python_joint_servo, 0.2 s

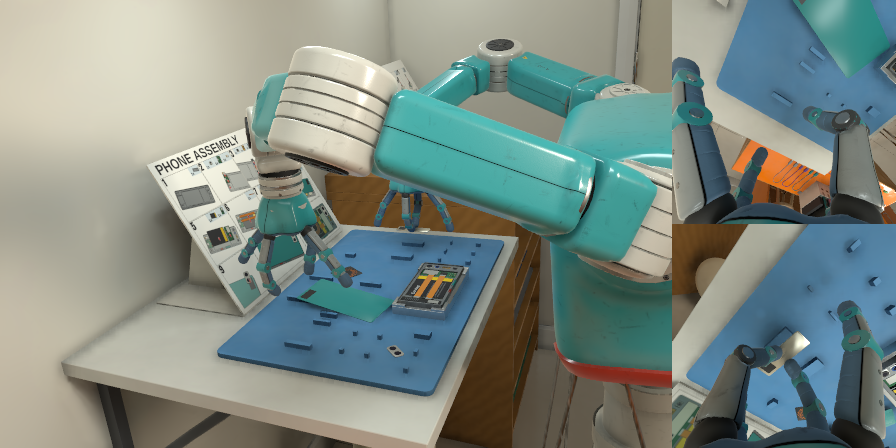R joints 100 63 -91 114 101 -75 -21, 429 -211 56, 0 0 -100, 2 100 0, 8, tips 0 -12 122, 76 0 122, 0 10 122, -77 0 121. L joints 115 59 -102 98 -64 76 -48, 481 207 126, 0 1 -100, -22 -98 -1, 59, tips 0 36 123, 96 0 108, 0 -37 124, -96 0 109. Torso joints 339. Base. Camera 83 892 480, 40 -85 -33, -91 -39 -9
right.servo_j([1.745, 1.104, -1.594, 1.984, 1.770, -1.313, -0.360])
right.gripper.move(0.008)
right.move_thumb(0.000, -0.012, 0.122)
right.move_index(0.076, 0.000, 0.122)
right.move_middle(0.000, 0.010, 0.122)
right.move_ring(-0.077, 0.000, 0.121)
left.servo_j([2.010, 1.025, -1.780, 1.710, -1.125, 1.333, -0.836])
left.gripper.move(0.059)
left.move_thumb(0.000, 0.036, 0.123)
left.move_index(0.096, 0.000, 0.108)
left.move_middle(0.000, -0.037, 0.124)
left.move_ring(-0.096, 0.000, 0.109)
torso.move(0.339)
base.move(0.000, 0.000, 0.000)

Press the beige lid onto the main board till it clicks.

right.servo_j([1.781, 1.039, -1.573, 2.028, 1.786, -1.323, -0.245])
right.gripper.move(0.000)
right.move_thumb(0.000, -0.006, 0.120)
right.move_index(0.075, 0.000, 0.122)
right.move_middle(0.000, 0.002, 0.118)
left.servo_j([2.008, 1.025, -1.781, 1.710, -1.126, 1.331, -0.836])
left.move_middle(0.000, -0.037, 0.123)
left.move_ring(-0.096, 0.000, 0.108)
